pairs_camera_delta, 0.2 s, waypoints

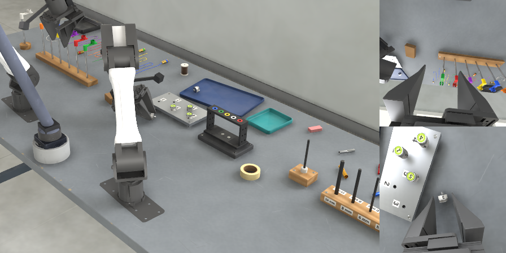R -121 -40 1761, 38 84 40, -25 50 -83, 40. L -426 -279 1816, 23 72 66, -64 -40 65, 75. Camera 885, 3 -86 -51

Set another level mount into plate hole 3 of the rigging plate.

R: position x=+1 y=+5 z=+1 rotation rx=-0.7 ry=-0.7 rz=-0.5 | L: position x=+1 y=+1 z=+0 rotation rx=+0.0 ry=-0.5 rz=-0.1
